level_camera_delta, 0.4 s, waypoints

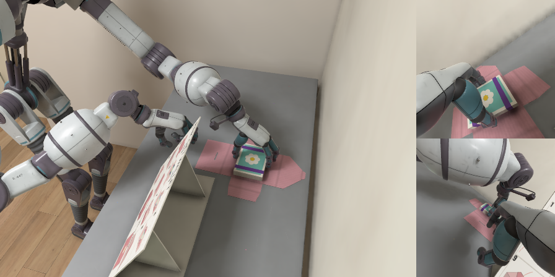R -107 820 829, 24 97 -2, 97 -24 -5, 40, tips 22 17 145, 22 99 147, 8 54 93. L 137 855 788, -1 100 0, -95 -1 31, 93, tips 21 -2 154, 30 -116 155, 6 -116 155. Base. Camera 886, -1 69 72, 100 2 0

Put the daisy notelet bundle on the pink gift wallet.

R500500500500500500501t500500500i500500500m500500500 L500503499500500500485t501497500i500502500m500501500 B500500500
